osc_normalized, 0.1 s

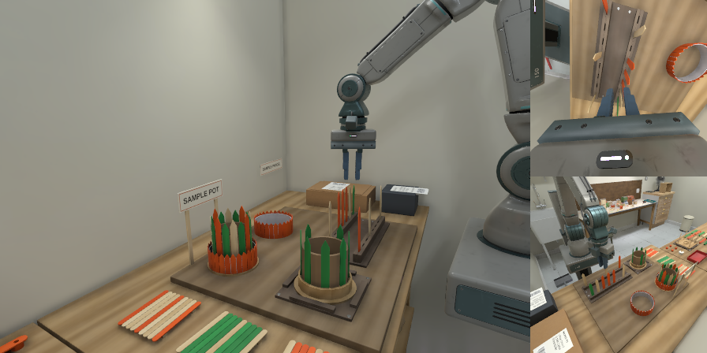R 429 31 184, 0 0 -100, 91 42 0, 18. Camera 110 801 363, 61 -76 -21, -78 -62 -4

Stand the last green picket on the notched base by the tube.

[0.044, -0.126, -0.037, 0.001, 0.001, -0.112, 0.67]
